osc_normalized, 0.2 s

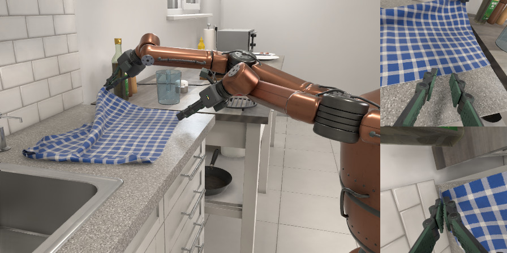R 660 -966 251, 46 -60 -65, -49 43 -76, 2. L 505 -577 202, 34 -74 -57, -91 -42 0, 30. Camera 1080 489 555, -46 -83 -31, -87 49 0

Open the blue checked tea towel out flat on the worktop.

[-0.012, 0.017, 0.079, -0.013, -0.006, -0.013, 1.00, 0.090, -0.111, -0.086, -0.026, -0.014, -0.027, 0.57]
